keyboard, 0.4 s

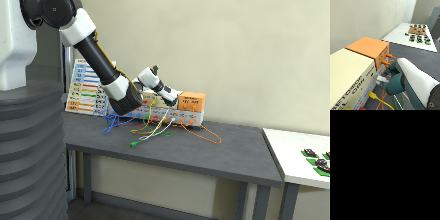R 44 247 1212, 7 81 58, 99 0 -12, 3, tips 16 35 123, 19 60 126, 6 45 62, -10 43 56, -22 42 51. Base. Camera 395, 1 23 97, 100 -6 0

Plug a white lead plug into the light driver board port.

> d1 f1 w2 e1 j1 x3 thumb 0 -5 2 index 0 5 2
